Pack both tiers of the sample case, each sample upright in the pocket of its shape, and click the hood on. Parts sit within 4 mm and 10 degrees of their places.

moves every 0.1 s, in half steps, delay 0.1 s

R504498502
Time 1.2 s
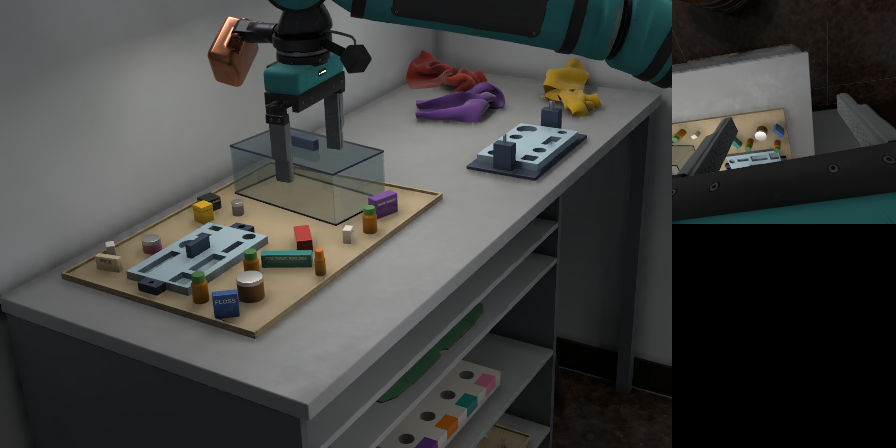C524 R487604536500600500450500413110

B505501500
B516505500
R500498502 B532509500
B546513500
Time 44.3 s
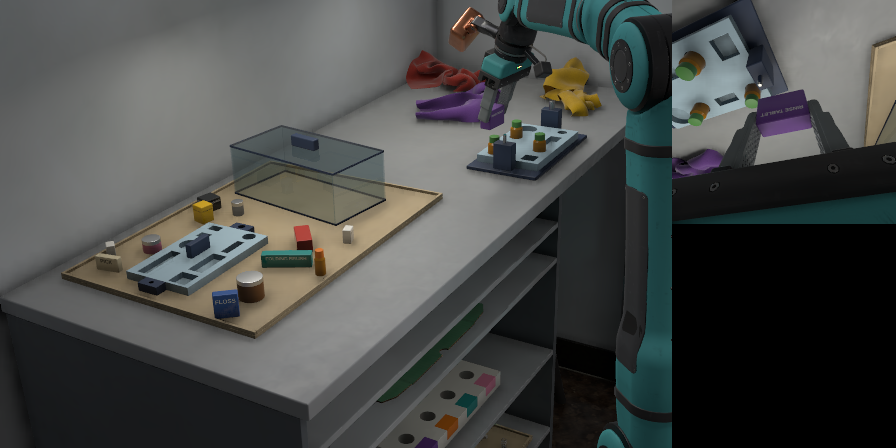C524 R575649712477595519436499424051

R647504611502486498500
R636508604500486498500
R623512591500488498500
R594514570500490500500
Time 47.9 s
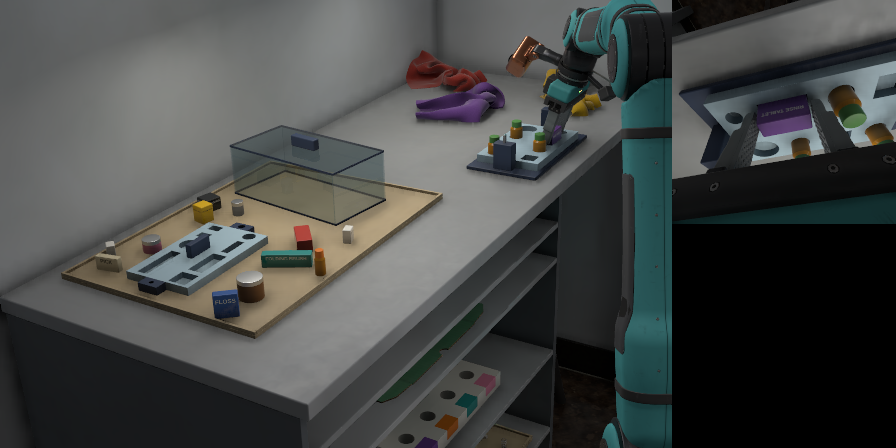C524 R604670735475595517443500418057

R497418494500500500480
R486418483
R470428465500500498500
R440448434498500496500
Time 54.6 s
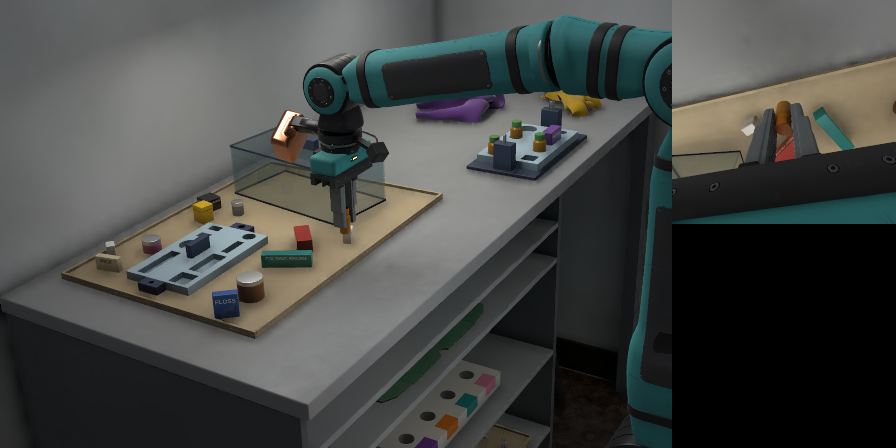C524 R500660624500600500444499417017

R628464637
R628470637
R628474639
R630478639
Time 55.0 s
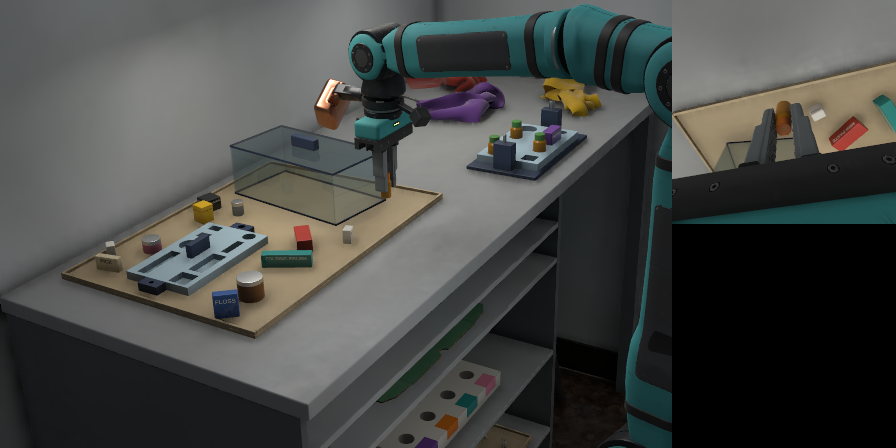C524 R519655644499600499444499417017

R630482639
R630484639
R630486637
R628488639
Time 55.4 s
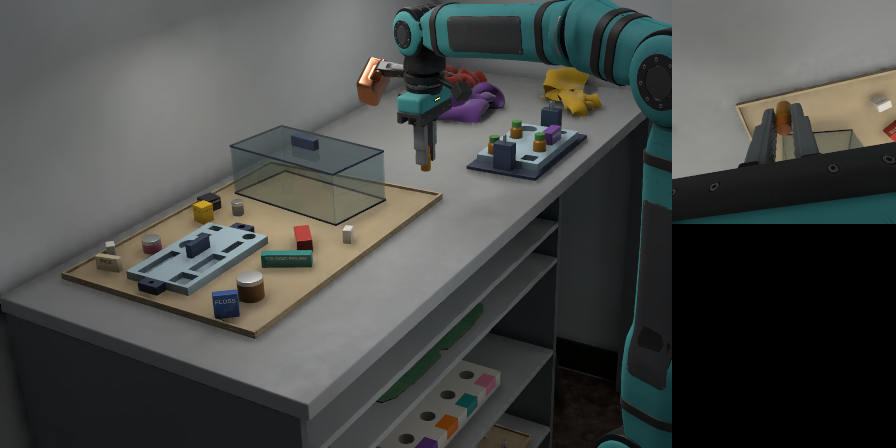C524 R538652664499600500444499417017

R630490639
R630492639
R630494639
R628496639
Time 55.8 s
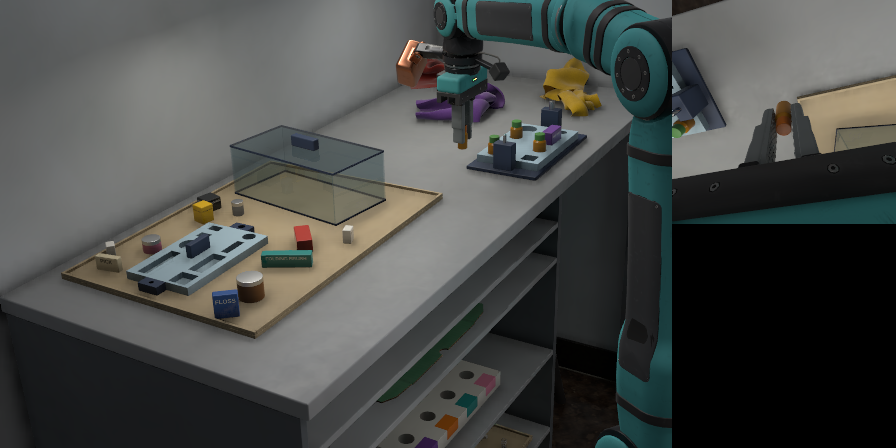C524 R557651685499600500444499417017

R628496637
R630498639
R630500639
R630502639
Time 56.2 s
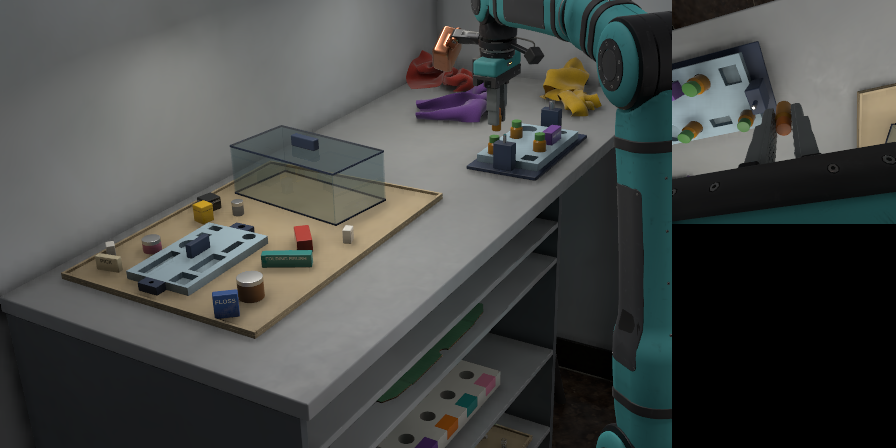C524 R573650703500600500444500417017

R628504639
R628506637
R625508635
R619510628
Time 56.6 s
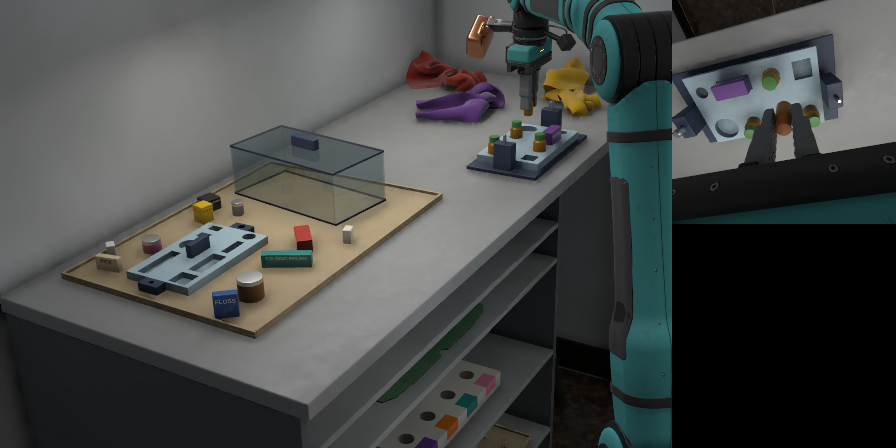C524 R594651726500600500444500417017

R607512615
R584512587
R559512560
R534508533
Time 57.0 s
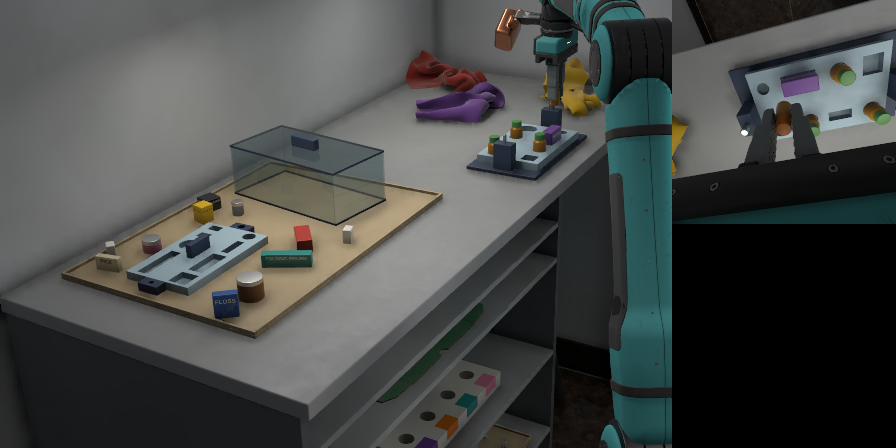C524 R610653743500600500444500417017

hold
R507502505
hold
hold
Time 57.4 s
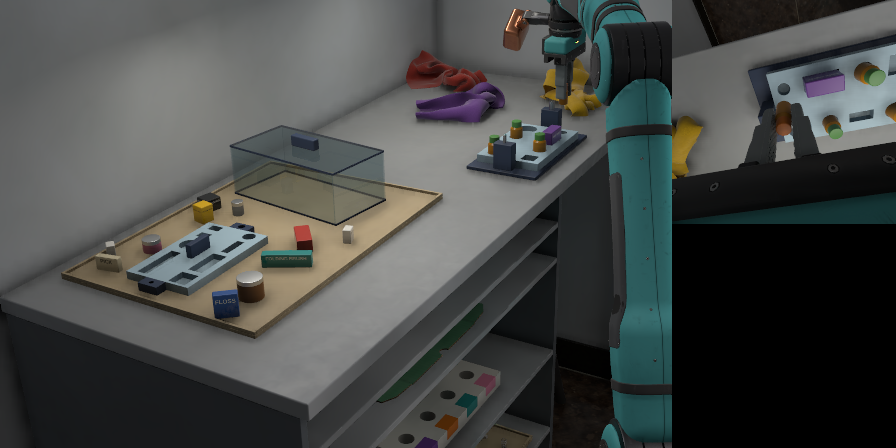C524 R613654746500600500444500417017

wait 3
R500496496
hold
R500494496
hold
hold
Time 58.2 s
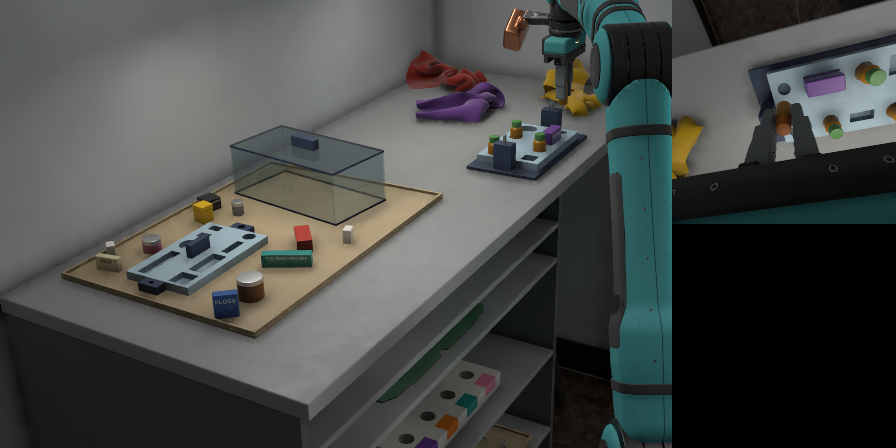C524 R613654746500600500444500417017

R502510496
R502526496
R502544496
R502556496
R502562498
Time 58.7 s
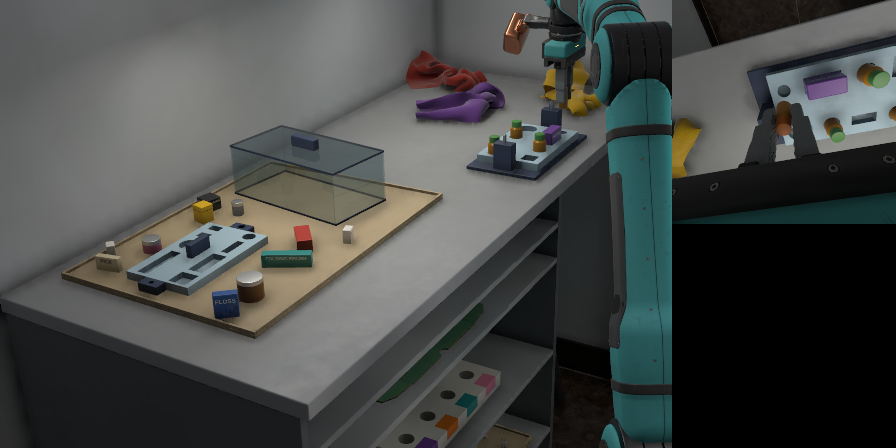C524 R613657746500600500444500417017

R500564498
R500558498
R500550496
R500538498
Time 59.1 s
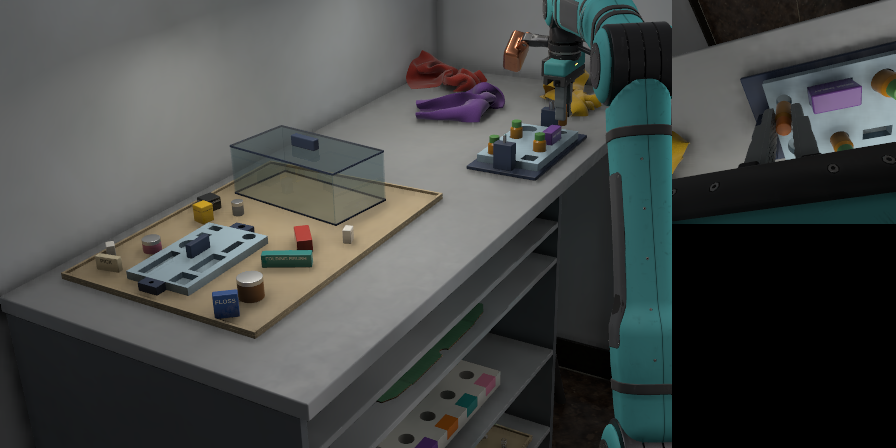C524 R613668746500600500444500417017

R502528496
R502516498
hold
hold
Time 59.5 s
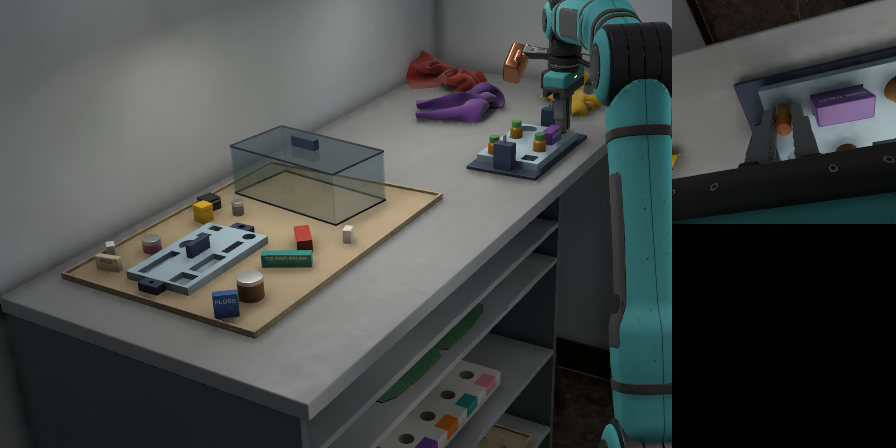C524 R613673746500600500444500417017

hold
R500498498500500500510
R500498498500500500506
hold
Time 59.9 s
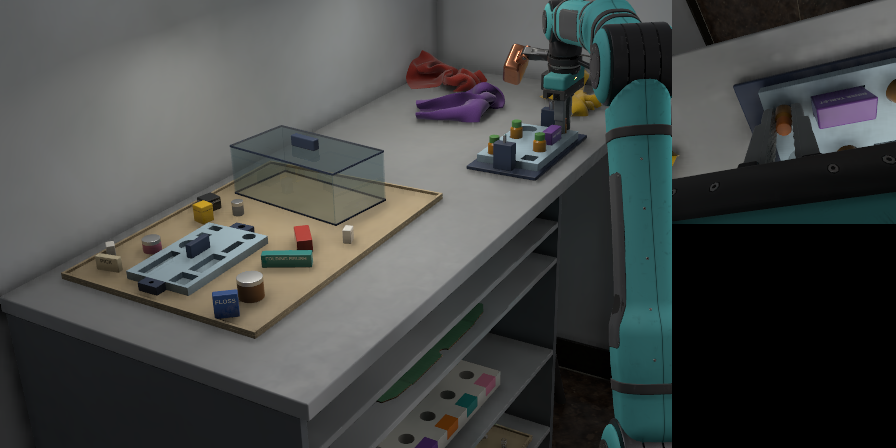C524 R613673746500600500444500417026

hold
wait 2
R502482498
R502464498
R502436496
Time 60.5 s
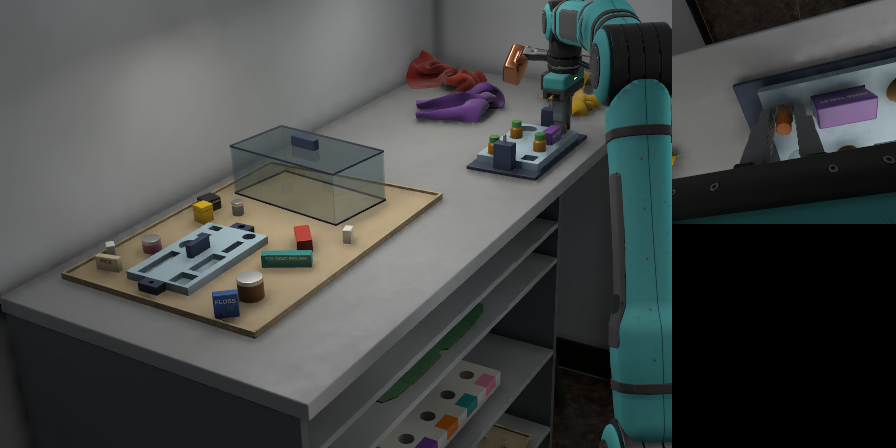C524 R613672746500600500444500417023

R497416494
R484418482500498500500
R466432463500496500538
R436452433500490500500
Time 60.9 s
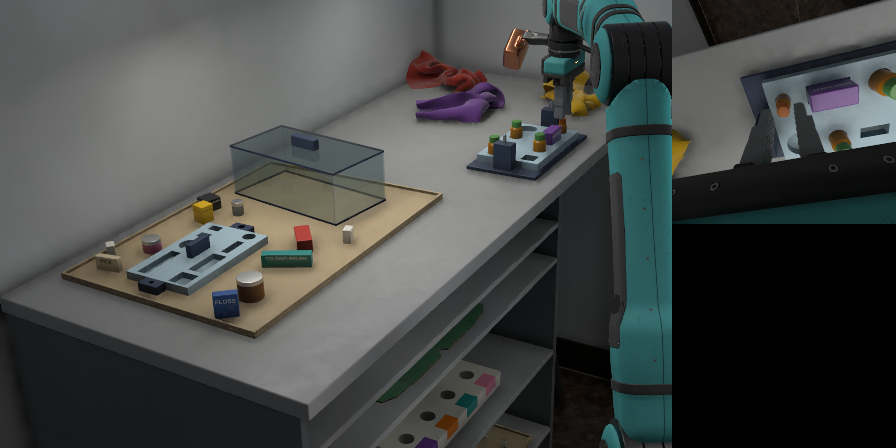C524 R612661745500600500444500417023

R409466405500486500500
R386474382500482502500
R375478369500482502500
R368484362500482502500
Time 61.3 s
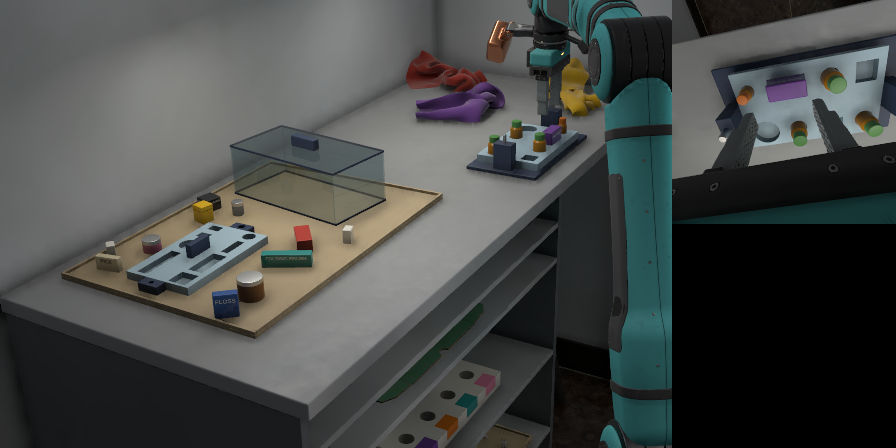C524 R599656732500600500450500413061

R366486360500482500500
R366488358500480500500
R366490360498480500500
R366492360498480502500
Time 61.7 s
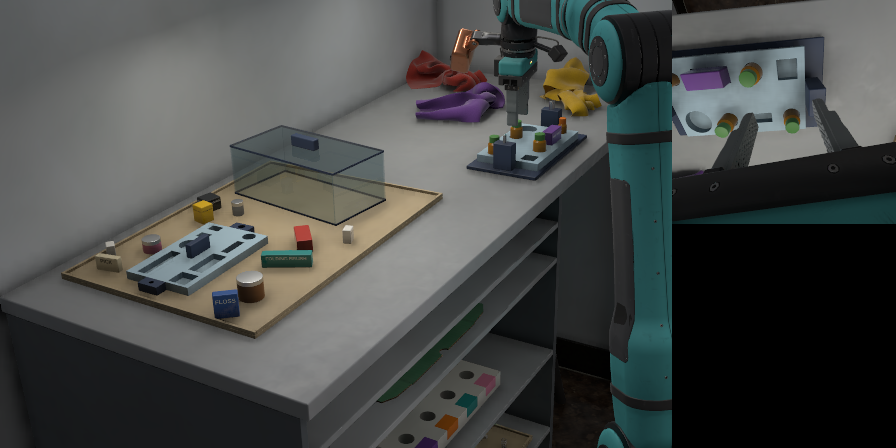C524 R581655715501600501457501410061

R364494360498480502500
R364494358500480502500
R364494358500480502500
R364496358500480502500
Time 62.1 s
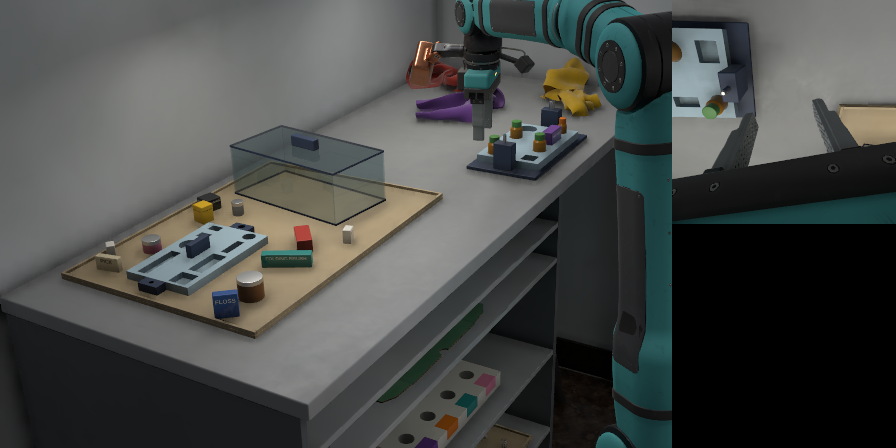C524 R561654694501600500467501406061

R364498358498480502500
R364498358498480502500
R364498358498480502500
R364500360498480502500
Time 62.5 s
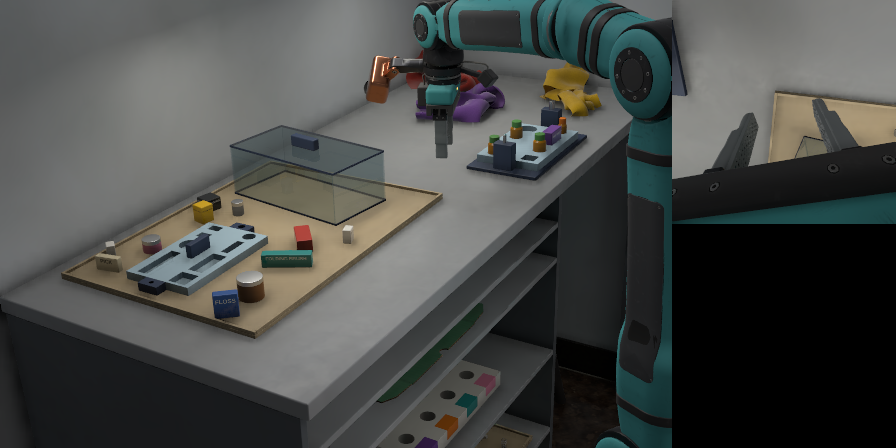C524 R540654674500600501477501403061

R364502360498480500500
R364504360498480500500
R364504358498480502500
R364504358500480502500
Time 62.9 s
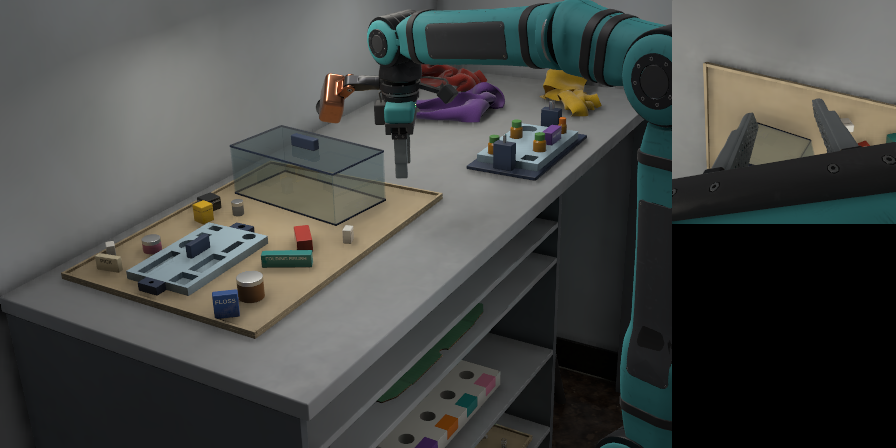C524 R518655651501600500489500401061

R364504358500480502500
R364508360498480502500
R364510360498480502500
R364514360498480502500
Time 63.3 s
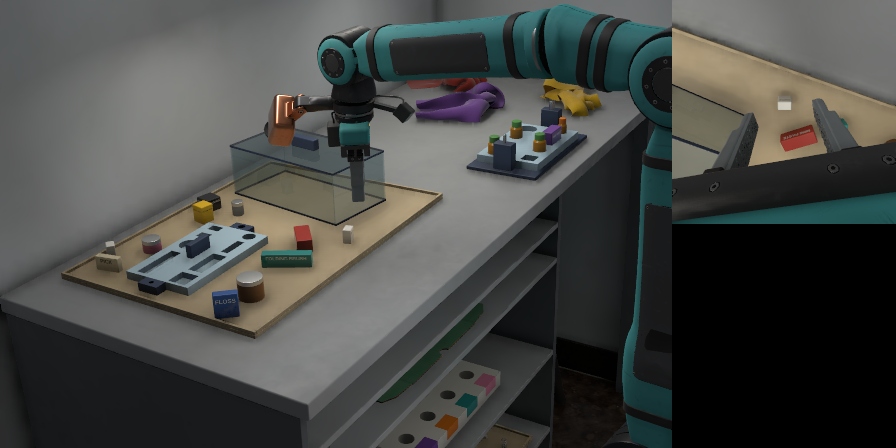C524 R497656630501600501499501400061

R364516360498480502500
R364518360498482502500
R364524362498482502500
R373530371498482500500
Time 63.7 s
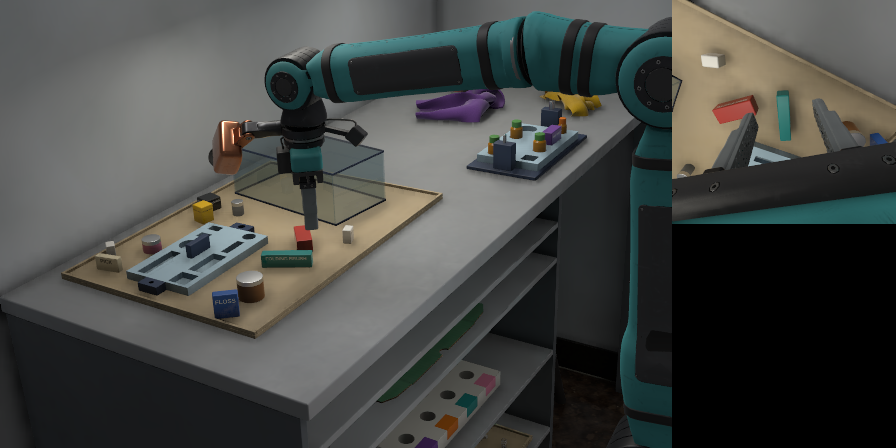C524 R480658612500600501508501400061

R387536384498484500500
R416538413498488500500
R443536442498492502500
R470526469
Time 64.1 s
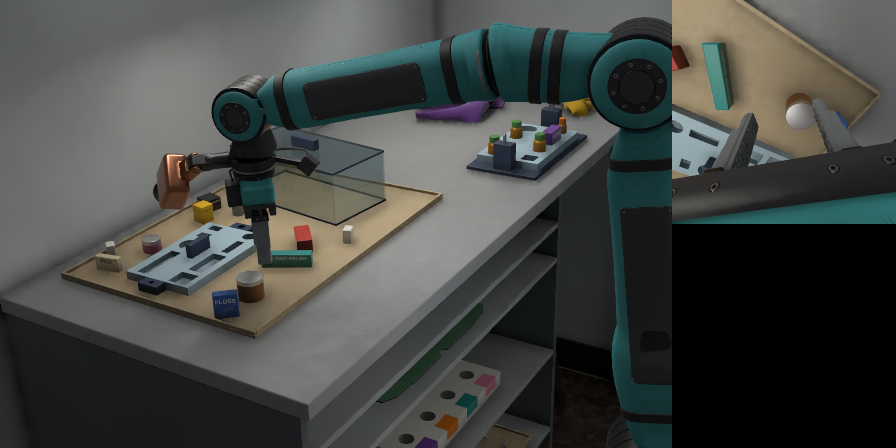C524 R462663594501600501517501401061

hold
hold
hold
hold
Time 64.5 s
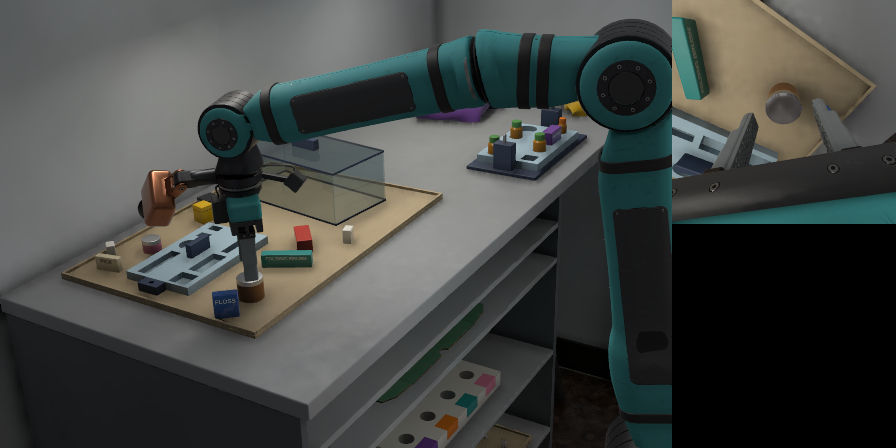C524 R458666590500600500518500402061

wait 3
R502498502
hold
hold
R502514502
R502528502
R502540502
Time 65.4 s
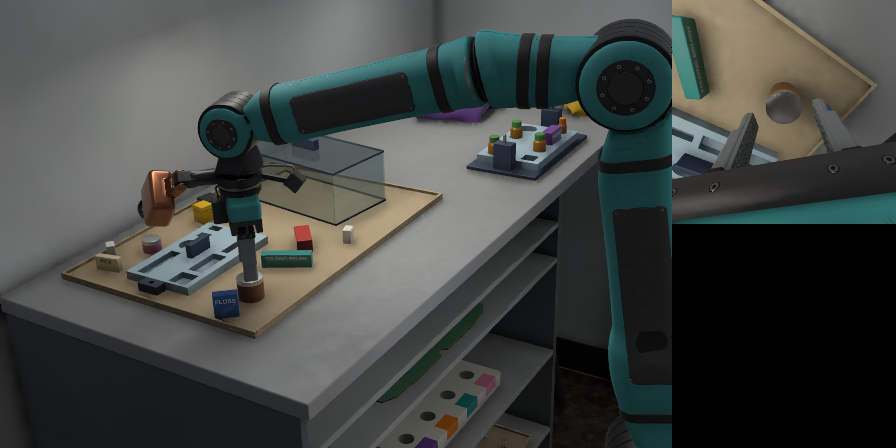C524 R458667591500600500518500402061

R502540502
R502532500
R502522500
hold
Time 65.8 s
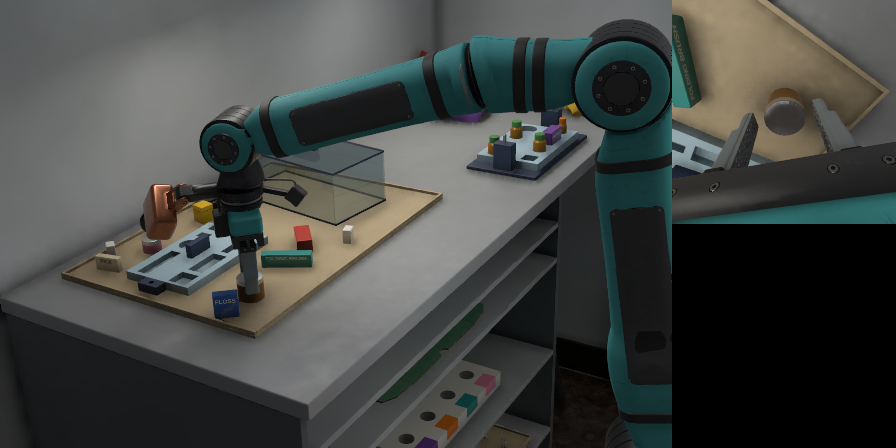C524 R458673591500600500518500402061

R502504500
hold
R502498500500500500475
R502498500
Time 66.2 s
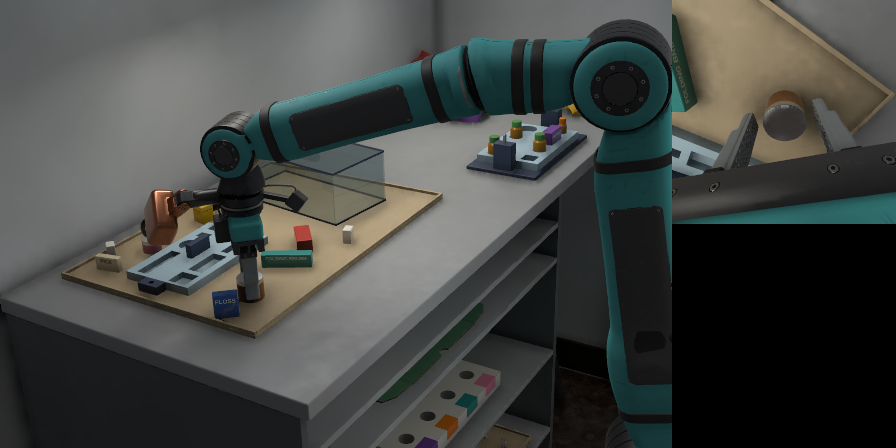C524 R458675591500600500518500402060

hold
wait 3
R504486504
R511474511
R530454533
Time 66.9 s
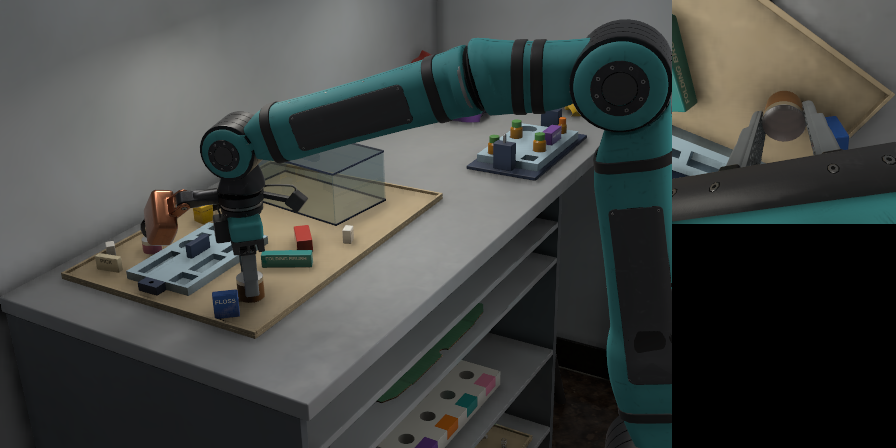C524 R458674591500600500518500402041

R550442557
R576438588
R595442610
R608450627
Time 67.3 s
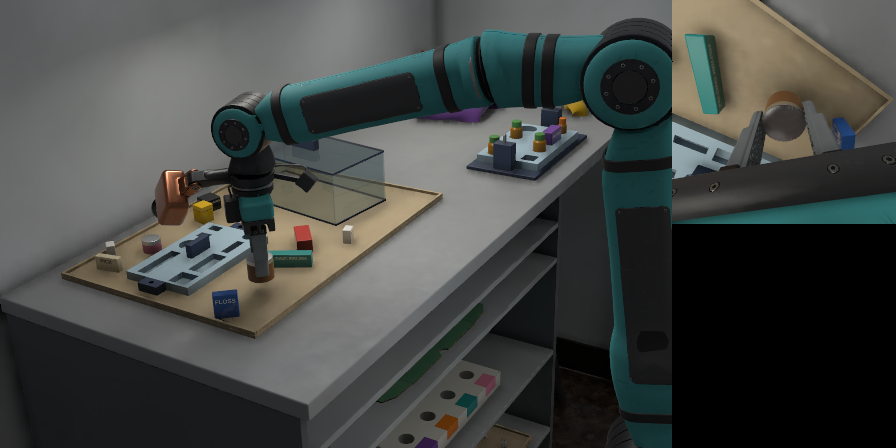C524 R464668597500600500519500402041

R613458634
R618464638
R620470640
R620474640
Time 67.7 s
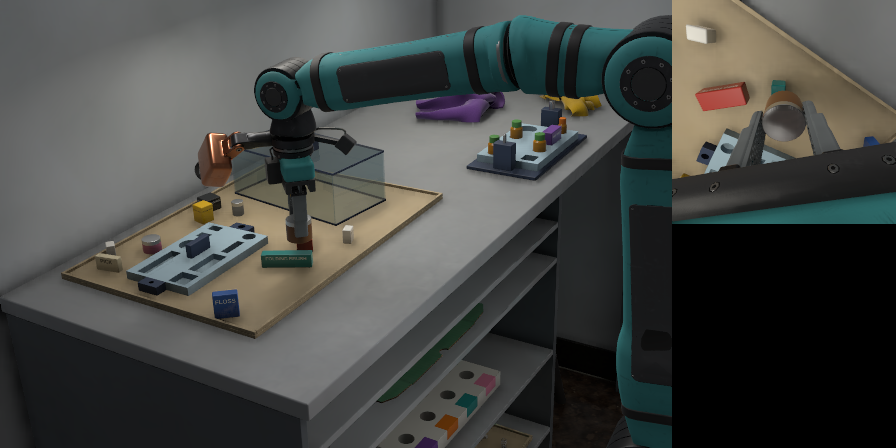C524 R479661616499600499518499402041

R620476640
R620478640
R620482642
R620484642
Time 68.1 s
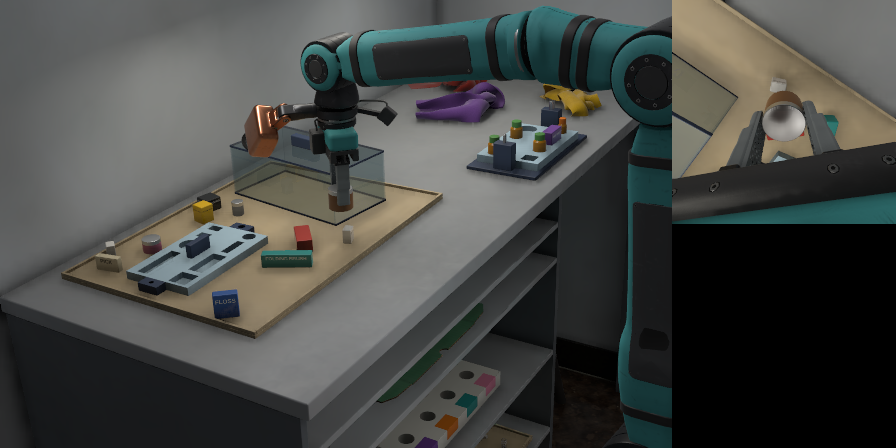C524 R497657637499600499518499402041

R620486642
R620486642
R622488642
R622490642
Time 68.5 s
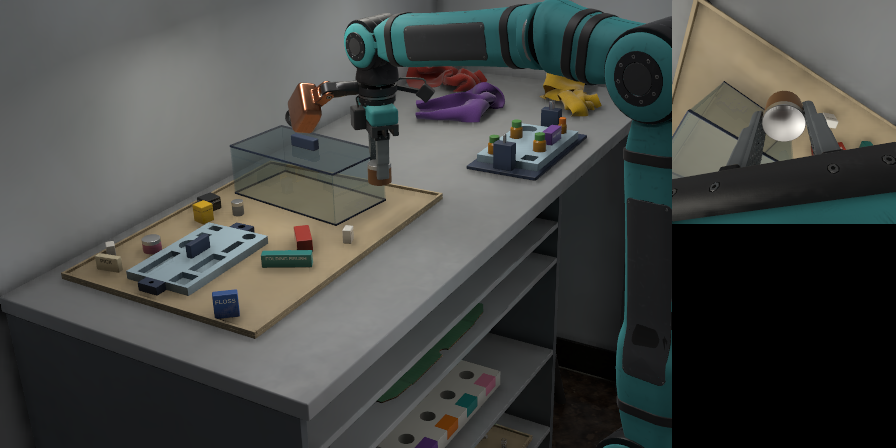C524 R517655661499600499519499402041

R622492642
R622492640
R620492640
R620494640
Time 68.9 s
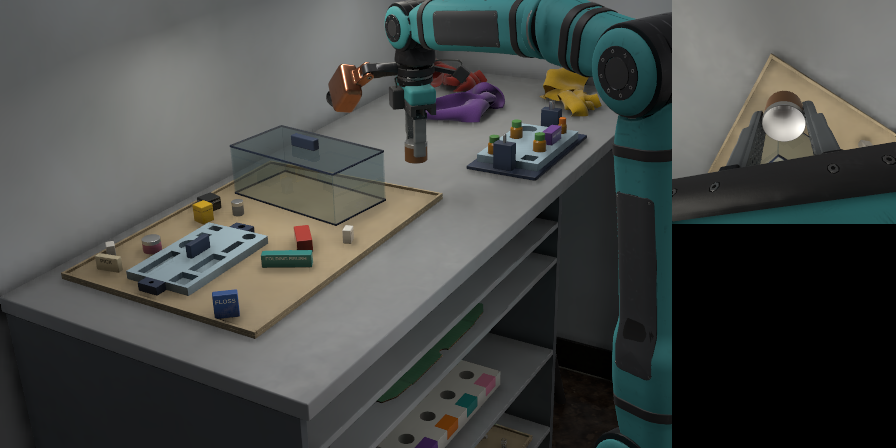C524 R532654679499600499519500402041

R620494642
R620494642
R620496642
R620496640
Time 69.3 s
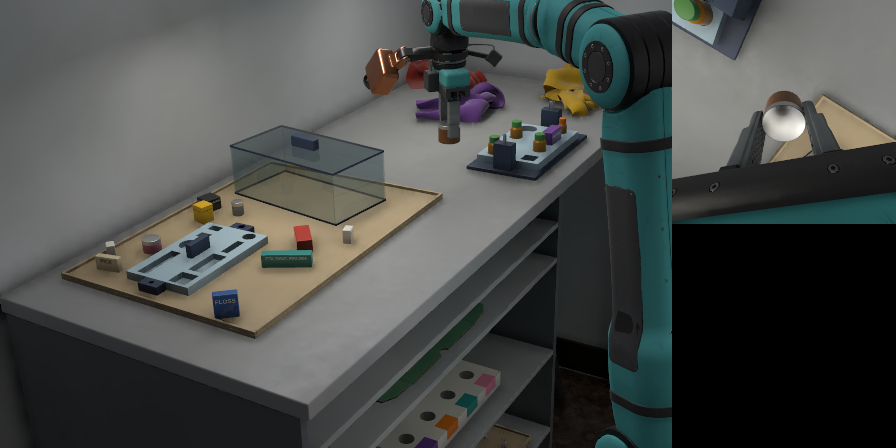C524 R552653703499600499518500402041

R620498640
R620498640
R620498642
R620500642
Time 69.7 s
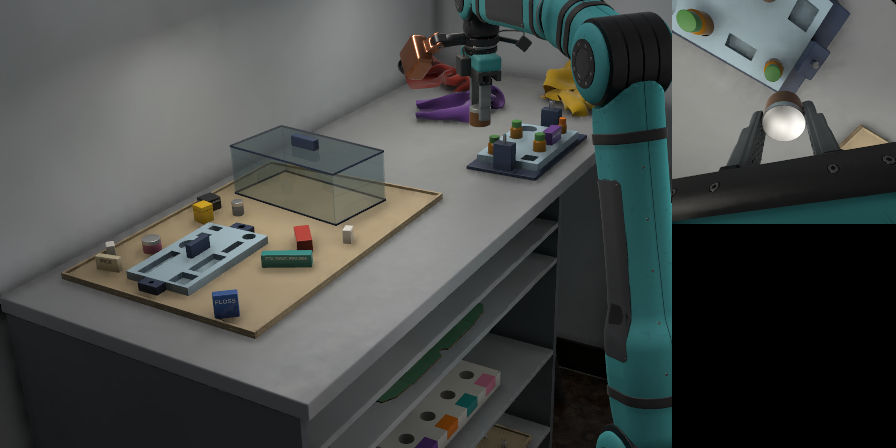C524 R570653724499600500518500402041

R620500638
R611502629
R599502614
R576502588
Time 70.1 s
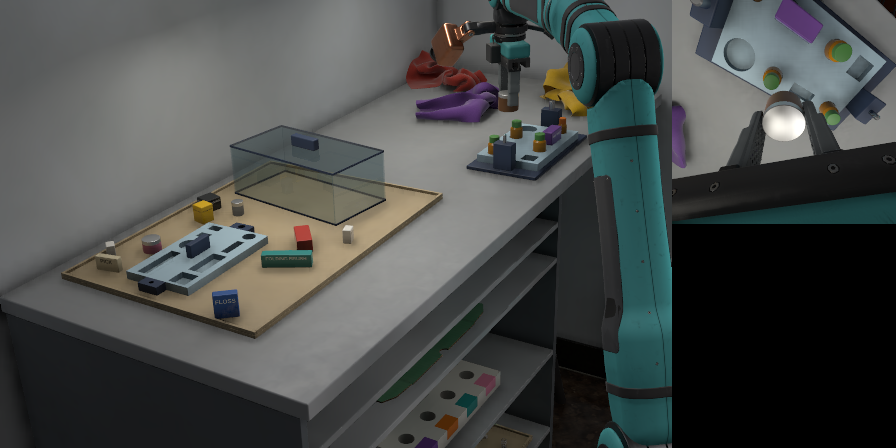C524 R585653742499600499518500402041

R555502562
R532500535
hold
hold
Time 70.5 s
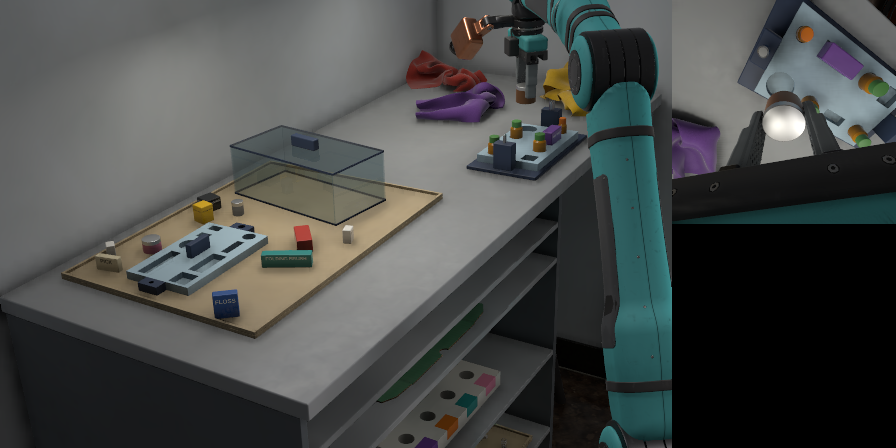C524 R595654754500600500518500402041

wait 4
R500496496
hold
hold
R500508496
R500524496
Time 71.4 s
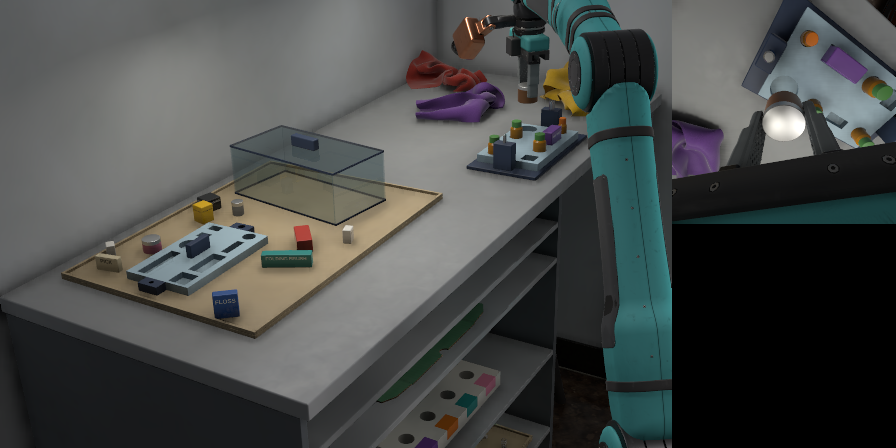C524 R596654755500600500518500402041

R500542496
R500554496
R502562496
R502564496
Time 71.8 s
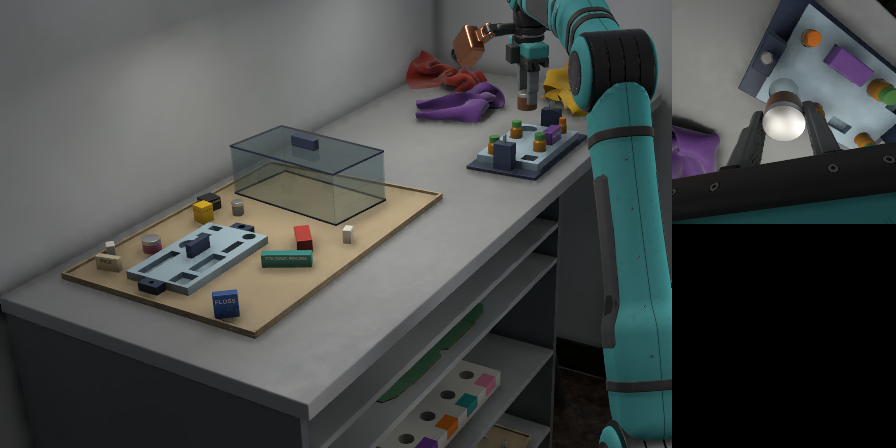C524 R596659755500600500518500402041

R502558496
R500550498
R500538498
R500528498
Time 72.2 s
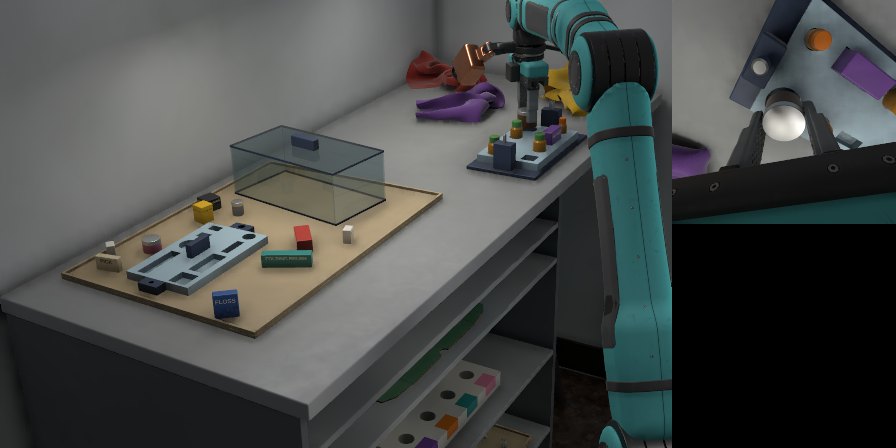C524 R596669755500600500518500402041

hold
R502506498
hold
hold
